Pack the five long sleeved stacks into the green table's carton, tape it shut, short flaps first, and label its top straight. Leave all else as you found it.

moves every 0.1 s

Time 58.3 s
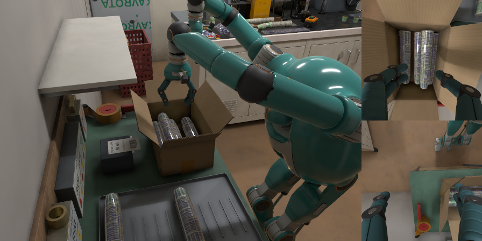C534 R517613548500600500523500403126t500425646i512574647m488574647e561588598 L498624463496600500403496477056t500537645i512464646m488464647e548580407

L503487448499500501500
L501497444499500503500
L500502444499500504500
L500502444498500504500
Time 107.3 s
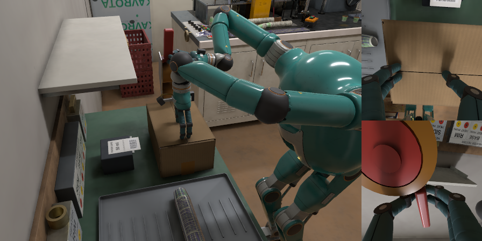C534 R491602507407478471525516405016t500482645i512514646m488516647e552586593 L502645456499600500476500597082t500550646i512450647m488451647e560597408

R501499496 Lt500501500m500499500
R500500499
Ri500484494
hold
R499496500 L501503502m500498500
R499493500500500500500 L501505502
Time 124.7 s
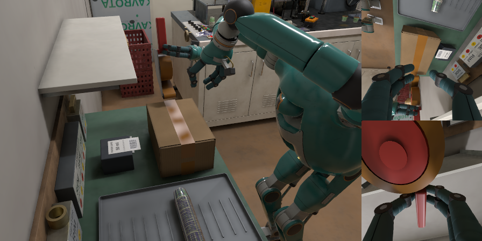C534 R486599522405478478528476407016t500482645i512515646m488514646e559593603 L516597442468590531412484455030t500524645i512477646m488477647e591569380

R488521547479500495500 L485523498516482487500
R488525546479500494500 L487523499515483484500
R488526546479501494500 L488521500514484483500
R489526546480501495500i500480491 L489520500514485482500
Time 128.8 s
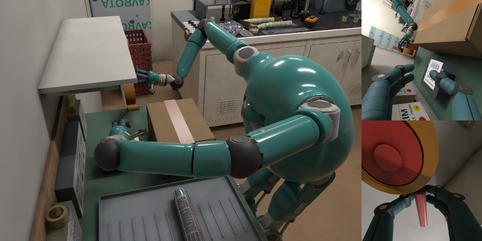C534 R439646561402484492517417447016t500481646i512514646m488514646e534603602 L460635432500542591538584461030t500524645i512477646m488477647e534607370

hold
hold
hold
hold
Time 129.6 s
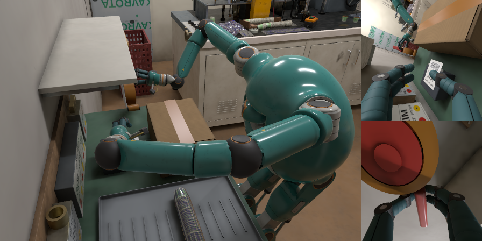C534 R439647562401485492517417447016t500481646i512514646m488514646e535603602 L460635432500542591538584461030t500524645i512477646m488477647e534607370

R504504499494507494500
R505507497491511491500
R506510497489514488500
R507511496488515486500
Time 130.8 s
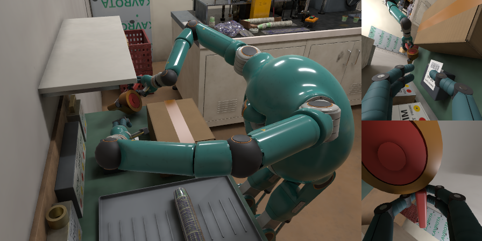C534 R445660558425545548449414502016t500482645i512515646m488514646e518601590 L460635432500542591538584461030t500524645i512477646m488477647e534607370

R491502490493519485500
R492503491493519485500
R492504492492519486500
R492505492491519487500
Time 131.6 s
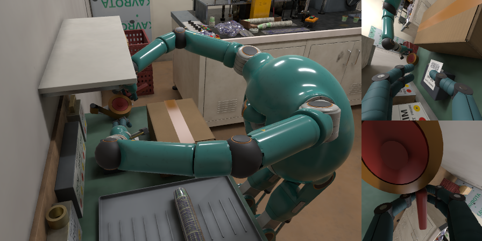C534 R439666550487583554437451560016t500482645i512515647m488515647e501604569 L460635432500542591538584461030t500524645i512477646m488477647e534607370

R494508491487518491500
R494508490486518492500
R495509489485518493500
R496510489485519494500
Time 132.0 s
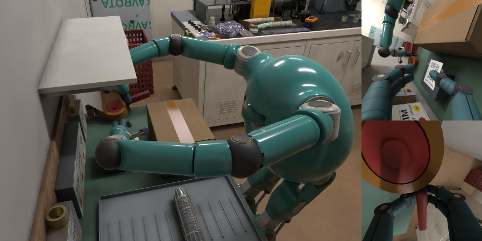C534 R437671545511593535452474584016t500483645i512516647m488515647e497609561 L460635432500542591538584461030t500524645i512477646m488477647e534607370

R496509488485518495500
R496508487485517496500
R497508487486516497500
R498506490490512498500
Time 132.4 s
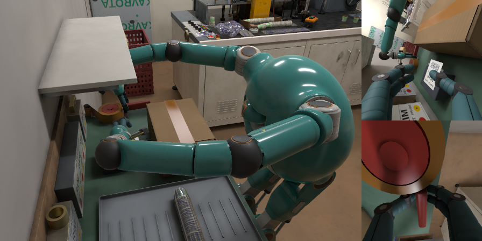C534 R436674540522597513471494596016t500482645i512516647m488515647e495614555 L460635432500542591538584461030t500524645i512477646m488477647e534607370

R499503494494507499500
R499500497496504500500
R500500498
R500500499499501499500
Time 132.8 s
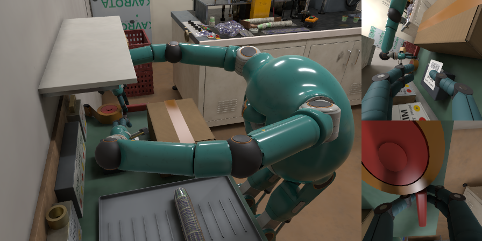C534 R436675537523597505478500598016t500482645i512515647m488515647e494615555 L460635432500542591538584461030t500524645i512477646m488477647e534607370

hold
hold
hold
R500501501t500520491i500485494m500484494 L503511501
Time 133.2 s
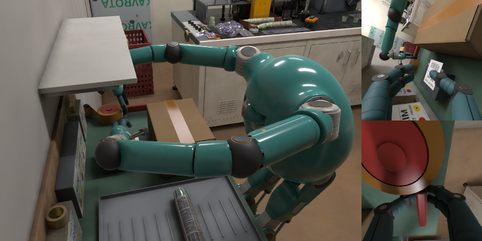C534 R436675537524597505479501598016t500482645i512515647m488515647e494615554 L460635432500542591538584461030t500524645i512477646m488477647e534607370

Rt500507497i500495498m500494498 L505524502
Rt500499500i500501500m500501500 L507533502500499500500
Rt500498500i500502500m500502500 L508536502
Rt500498500i500504500m500504500 L508538504
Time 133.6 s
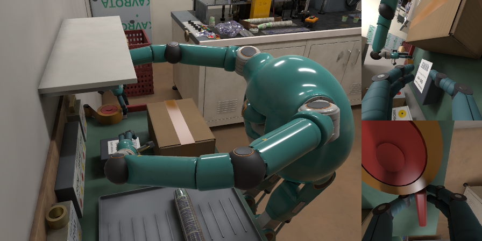C534 R436675538524597504479501598020t500479645i512517647m488517647e494615554 L463650433499542591538584462030t500524645i512477646m488477647e536613367

Rt500497500i500504500m500504500 L506536507
R500500500t500489500i500512500m500512500 L501531512
R500498500t500491500 L498526517
R498489500t500495500 L496518520
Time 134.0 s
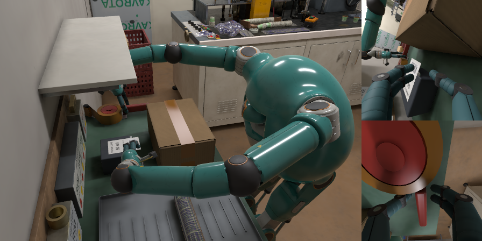C534 R436675538524597504479501598040t500470645i512527647m488527647e494615554 L463663439499542591538584462030t500524645i512477646m488477647e535620368

R498480500t500499500e499487495 L495511520
R501476500 L495504520
R505478502 L495501519499499500500
R505488502 L495500519
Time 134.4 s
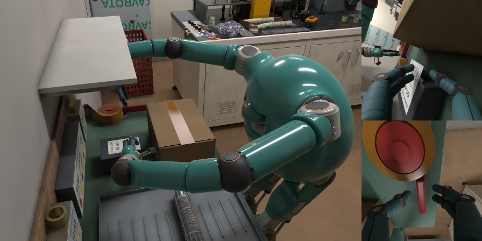C534 R437665538524597504479501598042t500470645i512529647m488529647e495610554 L461665447499542591538584461030t500524645i512477646m488477647e532621373

R502495501 L496499517
L497500509
L499500502
L500500500
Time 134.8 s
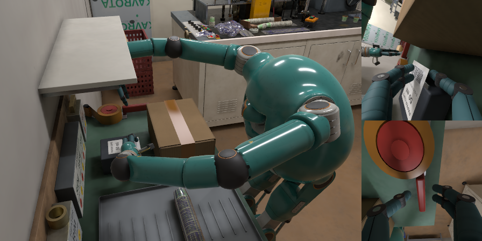C534 R437665538524597504479501598042t500470645i512529647m488529647e495609555 L460664451499543590538584461030t500524645i512477646m488477647e531621376

hold
R501501500 Lt500496500i500503500m500505500
R509500502499499502500 Lt500495500i500504500m500506500
R520499505499498504500 Li500504500m500506500
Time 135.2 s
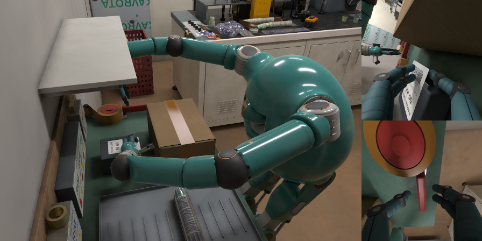C534 R439665538522597504478501597042t500470645i512529647m488529647e496609558 L460665451499542591538584461023t500520645i512480646m488481647e531621376

R530498508498497506500 Lt500495500i500504500m500506500
R536499507498497507500 Lt500495500i500504500m500506500
R541498507498496508500 Lt500495500i500504500m500506499
R544497507497496509500e538485547 Lt500495500i500504500m500506499
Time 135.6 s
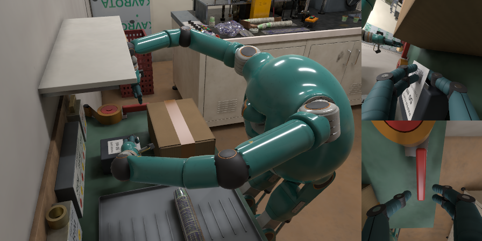C534 R455664541510599503472500596042t500470645i512529647m488529647e508605580 L460664451499542591538584461012t500515645i512484646m488487647e531621376

R544492504497495508500 Lt500495500i500504500m500503500
R542486498497493507500 Lt500495500i500504500m500501500
R533478489498491505500 Lt500495500i500504500
R524471481499491502500 Lt500495500i500504500m500500499
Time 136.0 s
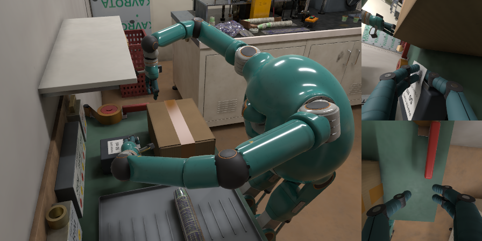C534 R471656539499600500462500593042t500470645i512529647m488529647e522599593 L460664451498542591538584461004t500509646i512489646m488487647e531621376

R516467475500491500500 Lt500495500i500504500
R513466474500490499500 Li500504500
R511467475500491499500 Li500505500m500501500
R510468476500492499500 Li500505500
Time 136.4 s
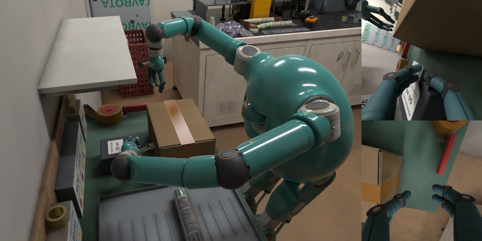C534 R476642528500600500450500587042t500470645i512529647m488529647e519596589 L461664451499542591538584461000t500506646i512493647m488486647e531621375

R508474480500493500500 Lt500493497i500504498m500506498
R506481485500494500500e493493490 Lt500486492i500508495m500512495
R504490492e496494493 Lt500480489i500512493m500516493
R501496497e500497499 Lt500480488i500514493m500517493
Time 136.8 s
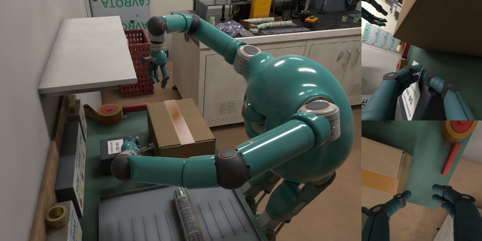C534 R479635523500600500445500583042t500470645i512529647m488529647e516593585 L461664451499542591538584461000t500504645i512493646m488488646e531622376

Lt500479487i500516492m500518492
Lt500478486i500518491m500520491
hold
R501500499499497500500 L500495499
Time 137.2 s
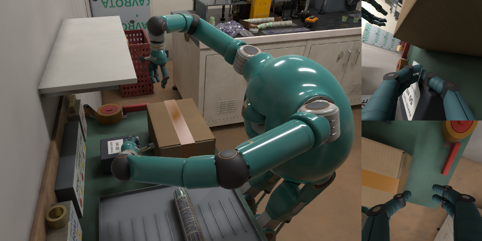C534 R479635523500600500444500583042t500470645i512529647m488529647e516593585 L460664451499542591538584461000t500503644i512494646m488488646e531622376

R502499497498492501500 L502487499
R503498494496487502500 L503480500i500518490m500518491
R505497493495484503500 L503478500t500479487m500517492
R506497493495482503500 L503472501500501501500t500485491i500514493m500512494
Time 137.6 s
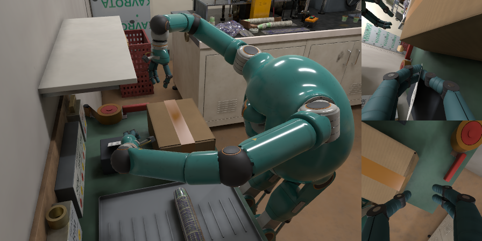C534 R480634520497600493429502570042t500470645i512529647m488529647e517593587 L461656451498543590538584461000t500503644i512493646m488489646e532617374

R505498492494482503500 L504464502499502501500t500486492i500513494m500512495
R505498492494482503500 L505455502498502502500
R505497492494482503500 L507449502498503503500
R505497492494482502500 L514450505498503504500e509465495
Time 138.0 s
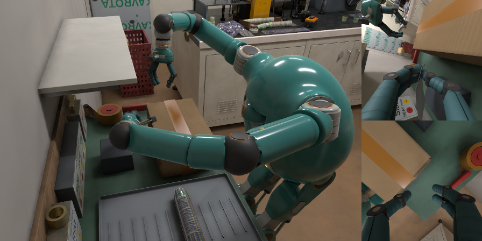C534 R482633517495599485414503551042t500470645i512529647m488529647e519594589 L464639452500545590534584458000t500503644i512493646m488489646e533606372

R505498491495482502500 L525457511497504504500e514467491
R506498489495482503500 L537472516497504504500e518475485
R507498486494482503500 L545489519497504503500e520481483
R508500482494482503500 L550499521497503503500
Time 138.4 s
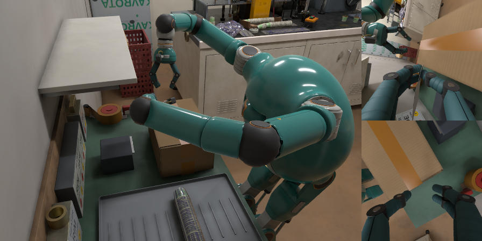C534 R485632512496597476403502526042t500470645i512529647m488529647e520594590 L478627458502549587527584453000t500503644i512493646m488489646e541595366

R508501479494481503500 L550500522498503504500t500485491i500514493
R509503475494481503500 L551503522498503503500t500485492i500513494
R510503471494482503500 L550503522497504503500
R511504469495482503500e486504487 L541510518
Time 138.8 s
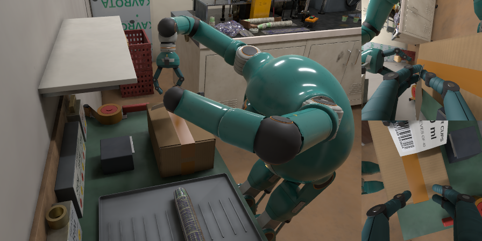C534 R489633499500594466400498495042t500470645i512529647m488529647e516596587 L502628468503553585519583448000t500503644i512493646m488489646e548589361

R511504469495482503500e486503486 L530521513499502501500
R510504468494482503500e486503485 L518528507i500514493
R510504469494482502500e485507485 L509529503
R508503475495486502500e487506485 L504524500
